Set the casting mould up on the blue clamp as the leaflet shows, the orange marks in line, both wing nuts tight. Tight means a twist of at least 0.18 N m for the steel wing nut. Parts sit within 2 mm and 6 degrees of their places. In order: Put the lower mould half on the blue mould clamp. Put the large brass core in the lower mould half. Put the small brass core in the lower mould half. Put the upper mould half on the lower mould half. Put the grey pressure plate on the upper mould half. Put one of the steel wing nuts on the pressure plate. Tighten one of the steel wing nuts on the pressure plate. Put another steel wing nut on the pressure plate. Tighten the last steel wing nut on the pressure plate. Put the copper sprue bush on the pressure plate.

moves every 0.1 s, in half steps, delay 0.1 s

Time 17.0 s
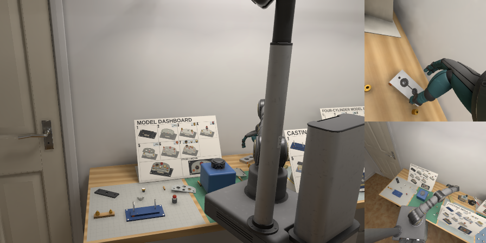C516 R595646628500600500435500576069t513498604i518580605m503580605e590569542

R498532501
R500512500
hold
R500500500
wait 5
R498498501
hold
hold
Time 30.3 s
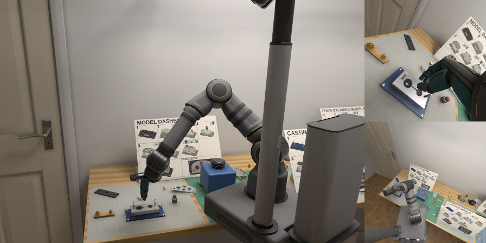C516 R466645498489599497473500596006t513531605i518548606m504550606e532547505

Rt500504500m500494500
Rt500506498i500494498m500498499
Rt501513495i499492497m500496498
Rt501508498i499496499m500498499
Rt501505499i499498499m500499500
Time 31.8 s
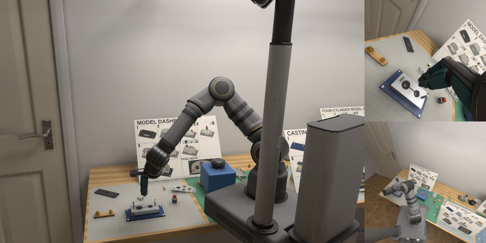C516 R466640498489599497473500596000t512536605i518543606m504543605e534545505

R503486501
hold
Rt501503498
hold
hold
Rt501504499
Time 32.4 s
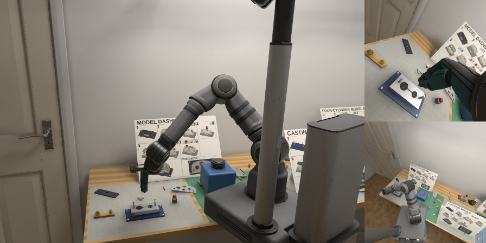C516 R467637498489599497473500596000t512536604i518543606m504543605e536543504

Rt500497501i500507502m500496496
Rt500481503i501522503m501490484
Rt499469502i499537501m501490468
Rt499466500i497535498m501496467
Rt501472497i495522497m501503475
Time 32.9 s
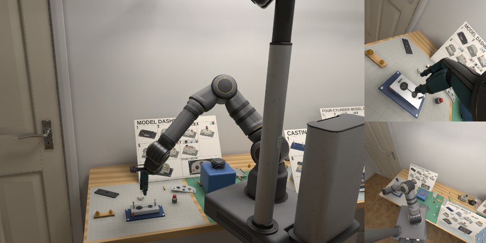C516 R467637498489599497473500596023t511515607i519569609m505532580e536543504

Rt501480496i495514496
hold
Rt501494498
Rm500501499
hold
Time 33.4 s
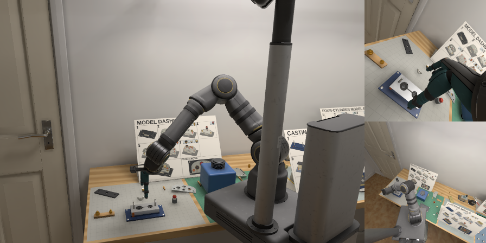C516 R467637498489599497473500596060t512490603i513589604m506536563e536543504

R490498501t500510501i500495501
R471500497500496500500t500516501i500489501
R442502493501490497500t500517501i500489501
R414502490502484495500t500514500i500488500
R392502487502478493500t500514500i500488500
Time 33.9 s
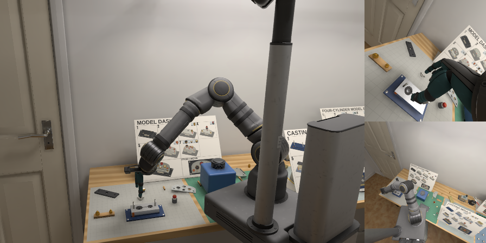C516 R460637497490599497470500595039t513505604i513577605m506537562e533546504

R376502484504474492500t500506500i500488500e435576485
R371506482504470492500t500504500i500490500e432588475
R371514484504470494500t500502500i500495500e434598462
R392530487504474494500i500496500
R423548491503480497500t500499500i500499500
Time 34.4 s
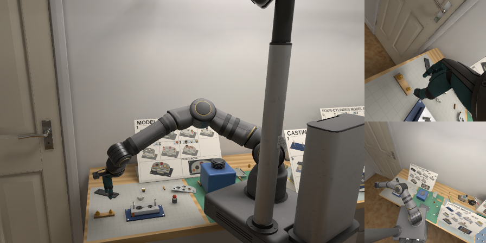C516 R431639493498600498451501587022t513515604i513563605m506537562e518564500

R456556494502484499500t500505500i500493499
R478552499t500501500i500499500
R494538500t500506499i500494499
R500520500501498502500t500500501i500503500
Rt500499500
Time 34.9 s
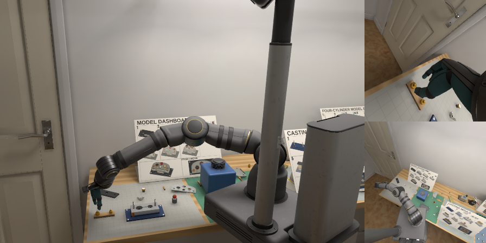C516 R423650491500600500443500582016t513519604i513558605m506537562e512578493

hold
R501498502
hold
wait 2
R501514502
R501530502
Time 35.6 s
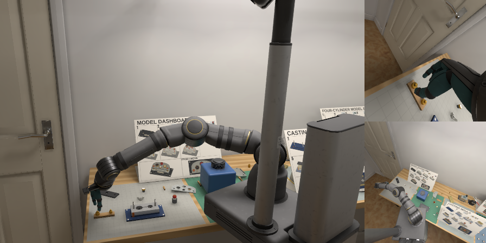C516 R423651491500600500443500582020t513517604i513561605m506537562e512578493

R500538500
R500532500
R500518500500500500500
hold
hold
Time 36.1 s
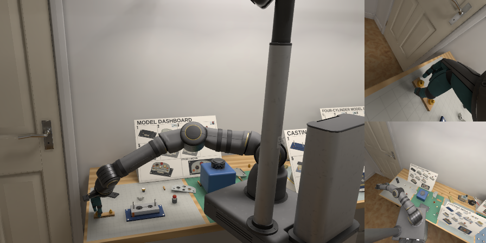C516 R423658491500600500443500582020t513517604i513561605m506537562e511583492

hold
Rt500503500i500499500
Rt500505500i500496500
hold
Rt500504500i500496500
Rt500503500i500496500
Rt500503500
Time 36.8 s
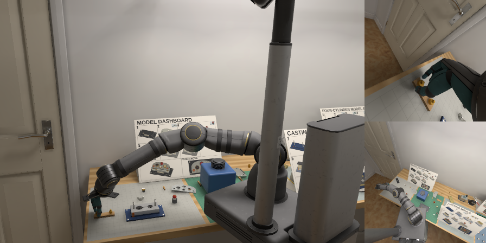C516 R423658491500600500443500582013t513522604i513558605m506537562e511583492

Rt500503500i500496500
Rt500503500i500496500
Rt500503500
Rt500499500i500496500
Ri500496500
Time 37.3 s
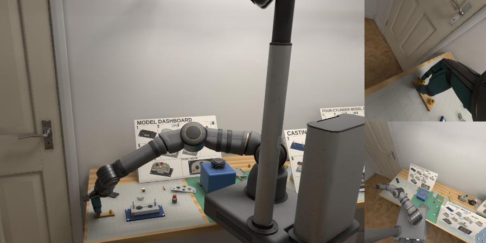C516 R423658491500600500443500582007t513525604i513552605m506537562e511583492

Rt500502500i500499500
Rt500507499i500497499m500500499
Rt501509498i501496498m500500497
Ri501495498
Rm500500497
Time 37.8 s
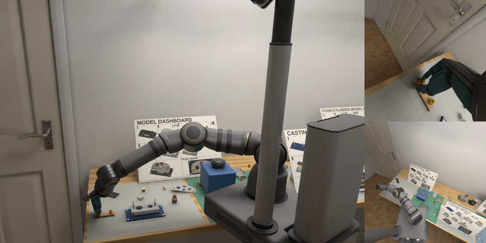C516 R423658491500600500443500582005t513526604i513551605m506537561e511583492

Rm500500497
Ri501494499
Rm500500497
hold
R501496502m500500498
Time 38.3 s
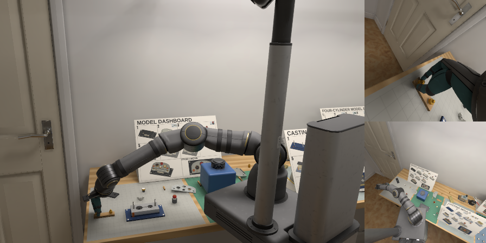C516 R423658491500600500443500582005t513527604i513551605m506537557e511583492

R501476502
R505450502500502500500
R520418503500508500500
R544402506500516500500e525420529
R582416511500524500500e541404543
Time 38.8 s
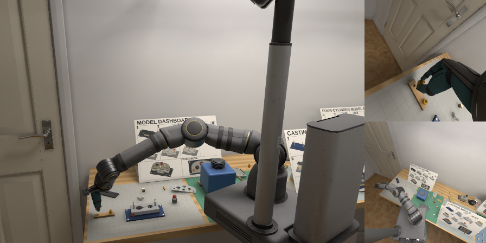C516 R424650492500600500444500583005t513527604i514551606m506537555e512577493

R618446516499530498500e553402549
R640478519499532498500
R645500519499532498500
R625524518499528498500
R596544513499524498500
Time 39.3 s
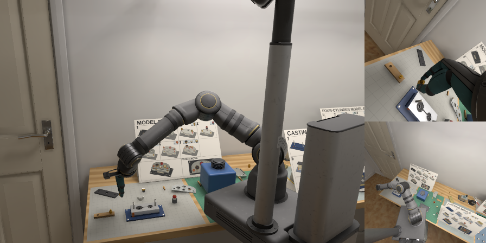C516 R449639495499600500463500593005t513527604i514551606m506537555e524555502

R556554508499516498500
R525550504
R507532502
R503514501499502498500
hold
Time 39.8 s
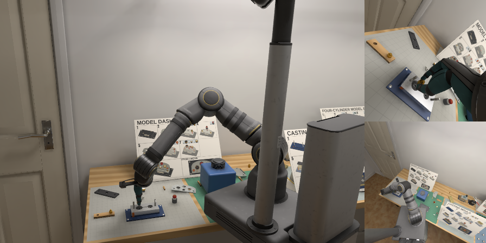C516 R461649496499600500474500597005t513527604i514551606m506537555e525554503

hold
hold
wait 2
R501500502507500502500
R501506497518500502500e484514484
R501510497522500503500
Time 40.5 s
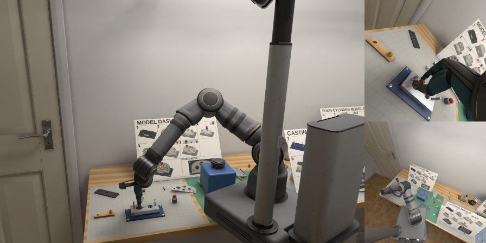C516 R461650496500600501475499597005t513527604i514551606m506537555e525555503

R501510497
R503510501
R503508501
R503508501
R500506500
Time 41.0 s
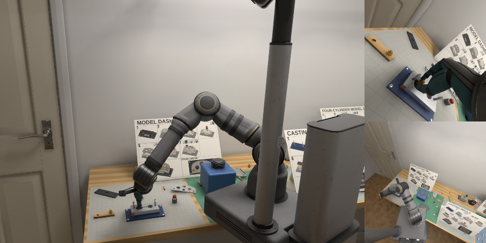C516 R461652496499599510475490596005t513527604i514551606m506537555e522558500

R501504502
R501504502
hold
R501498502i500493498m500500499
hold
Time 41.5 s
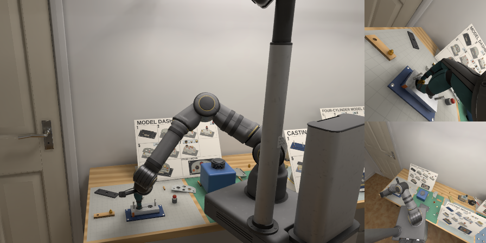C516 R461653496498599510475490596005t513527604i513551606m506537555e521558500

hold
hold
hold
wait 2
R503498501501500502500
R503496501
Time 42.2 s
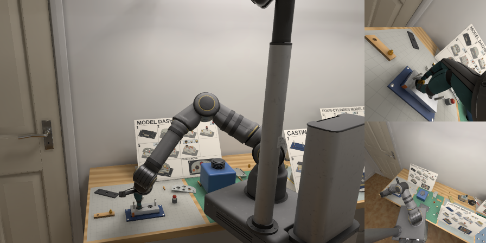C516 R461652496499599510475490596005t513527604i513551606m506537554e521558500

R503498501503500501500
R500500500
R500504500
hold
R503504501
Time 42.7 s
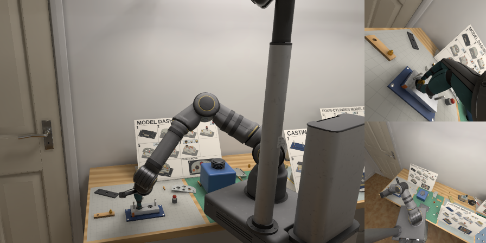C516 R461652496498599512475488596005t513527604i513551606m506537554e521558500

hold
R501498502
hold
hold
hold
hold
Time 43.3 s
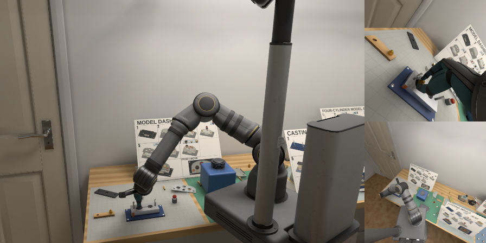C516 R461652496498599512475488596005t513527604i513551606m506537554e521558500

hold
Rt500505499i501492497
R501496502
R503494501
hold
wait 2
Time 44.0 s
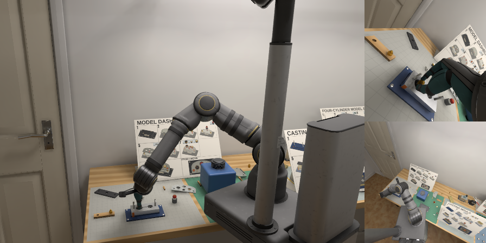C516 R461652496498599512475488596005t513525605i513549605m506537554e522558500

hold
R501500502t501508498i501495498
hold
R501502502
R503504501
R503504501
R503504501
R501504502
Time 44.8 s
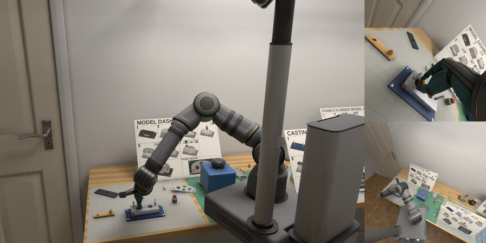C516 R462652496498599512475488596005t513527604i513551605m506537554e521558499

R501498502
hold
hold
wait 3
R501496502
R501494502498500501500
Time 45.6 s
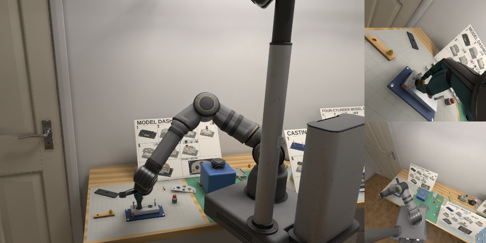C516 R462652496498599512475488596005t513527604i513551605m506537554e521558499

R501494504491500499500
R502496506484500497500
R500498506486500496500
hold
hold
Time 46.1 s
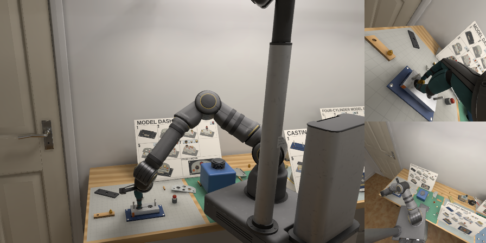C516 R462652496499600505475495597005t513527604i513551605m506537554e523557502

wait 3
R503500501
R503502501
R501504502
R501504502
R500504500
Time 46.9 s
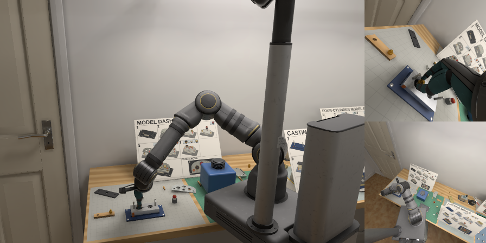C516 R462652496500600504475496597005t513527604i513551605m506537554e523557502

hold
R503502501
R503502501
hold
R501498502
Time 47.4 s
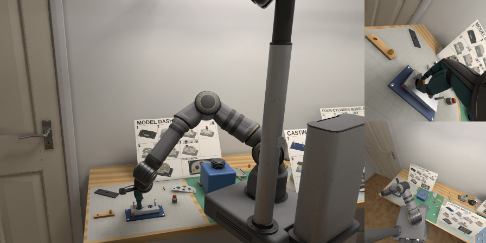C516 R461653496499600504475496597005t513527604i513551605m506537554e523557502

Rt500506499i501493498
hold
hold
hold
hold
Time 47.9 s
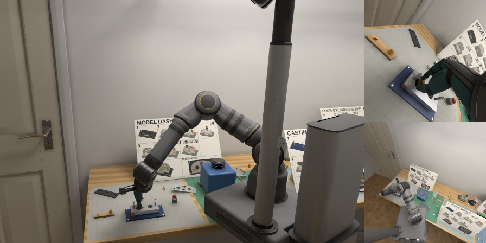C516 R461653496500600504475496597005t513527605i513551605m506537554e523557502

Rt500503499i501496499
Rt500501500i500499500
Rt500499500i500501500
Rt500498500i500502500
Rt500498500i500502500
Rt500498500i500502500
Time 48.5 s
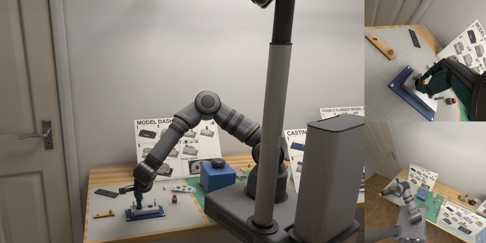C516 R461653496500600504475496597007t513525605i513552605m506537554e523557502

Rt500498500i500501500
Rt500498500
hold
R501498502t501498500
R501496502
hold
Rt499500500m500499503
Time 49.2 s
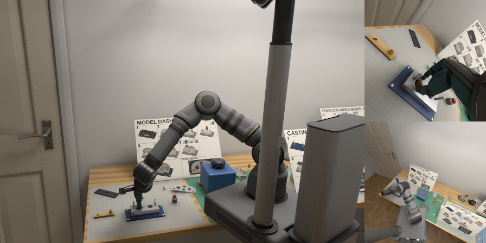C516 R461652496500600504475496597011t514522605i513554605m506537554e523557502

Ri499501500m500500505
Rt499501500m500500505
Rm500500504
Rm500499503
Rm499500502
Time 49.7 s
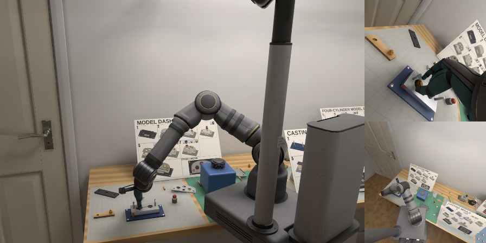C516 R461652496500600504475496597010t513523605i513555605m506536560e523557502

R503488501t500497500i500504500m499500502
R503468501
R487444500
R455430499498500501500
R418436497
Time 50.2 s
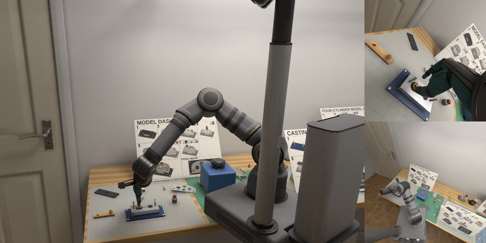C516 R460646496499600504475496597015t513520605i513559605m505536562e525554502

R388464495496500499500
R384500494496500499500
R404536498496500501500
R439556500
R470560500499500503500
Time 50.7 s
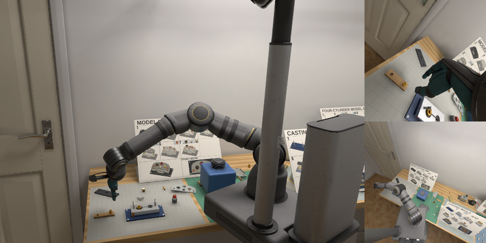C516 R437643495500600501475499597015t513520605i513559605m505536562e516566495

R490546501e485540495
R498526501
hold
hold
hold
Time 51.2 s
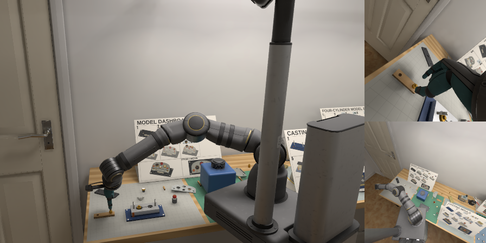C516 R435651495500600501475499597015t513520605i513559605m505536562e513574493

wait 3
R503514501
R503530501
R503538501
R503534501
R503520501498498501500
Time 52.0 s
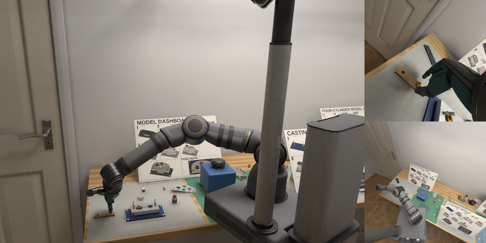C516 R435656495499600501475499597015t513520605i513559605m505536562e512577493

hold
hold
hold
Rt500507500i500495500
hold
Rt500506500i500495500
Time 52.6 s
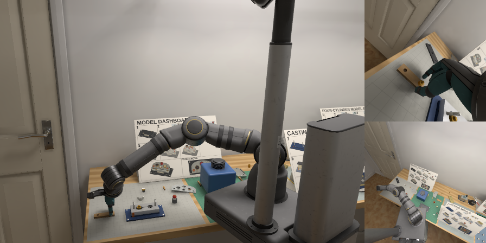C516 R435658494499600500475500597014t513521605i513558605m505536562e512578493

Rt500505500i500495500
Rt500505500i500495500
Rt500505500i501495500
Rt500500499i501495500
Rt500503499i500498499
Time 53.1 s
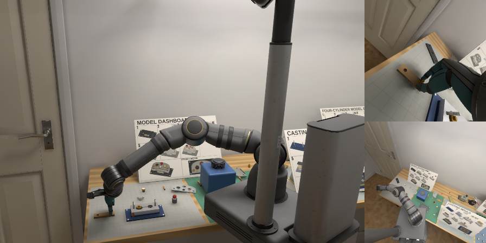C516 R435658494499600500475500597003t513528605i513551606m505536562e512578493

Rt501508498i501494498m500500499
Rt501510497m500500497
Ri501494498
Rm500500497
Rm500500497
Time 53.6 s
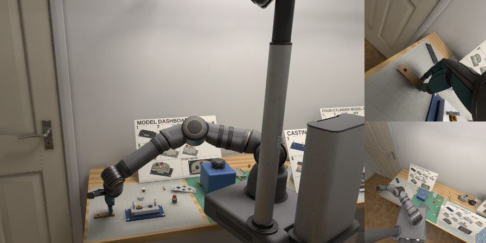C516 R435658494499600500475500597001t513529605i514550605m505536560e512578493

Rt501508498
hold
Rm500500497
hold
hold
R501500504
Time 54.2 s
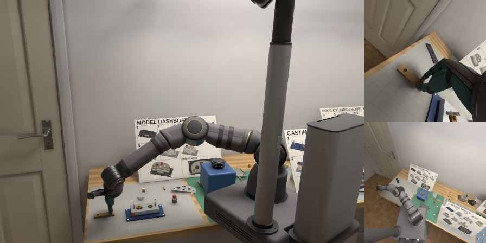C516 R435658494499600500475500597001t513529605i514549605m505537555e512578493

hold
hold
R501478504
R503450503
R518418504
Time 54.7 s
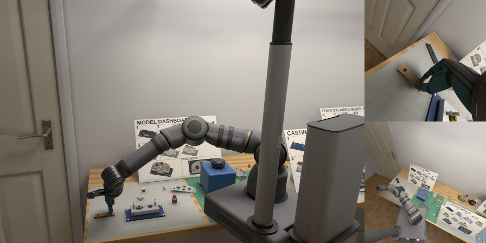C516 R435657495499600500475500597001t513529605i514549605m505536555e512577493

R539402503e533420529
R577416509e548404540
R613446513e567398544
R637478516501502497500e575402537
R641500516e571420528
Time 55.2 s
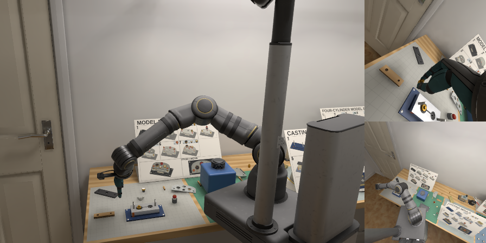C516 R447640496498600500474500597001t513530605i513550605m505536555e521558500

R619524513
R589544511
R551554507
R523550505
R507532502
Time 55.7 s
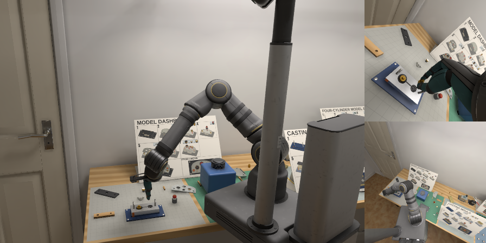C516 R471646499499600501475499597001t513530605i513550605m505536555e531548505

hold
hold
hold
R501500502
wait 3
R506502498510500509500
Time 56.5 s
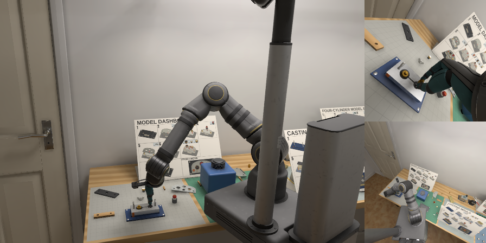C516 R472650499500600501475499597001t513530605i513550605m505536555e530550505

R509504495521500518500
R507504495519498517500
hold
hold
R503498501
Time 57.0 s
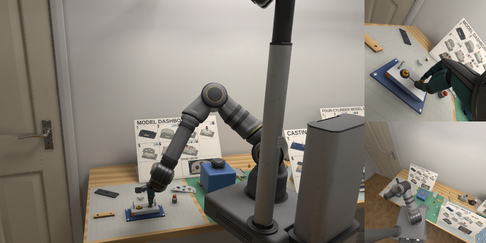C516 R472651498491599510475488596001t513530605i513550605m505536555e528550501

hold
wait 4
R503500501502502499500
R503504501
R501508502
R501508502
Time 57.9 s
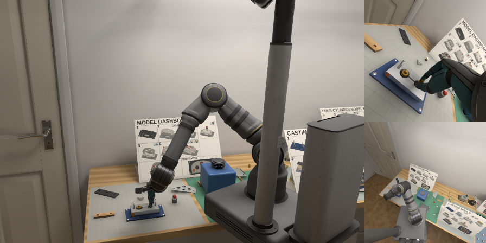C516 R472651498492599511476487596001t513530605i513550605m505536555e528550501

R501506502
R501506502
R501506502
hold
R501498502
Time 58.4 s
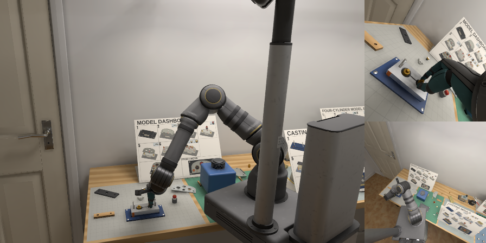C516 R472652498491599511476487596001t513530605i513550605m505536555e527551501

hold
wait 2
R503500501
hold
R503498501
R503494501
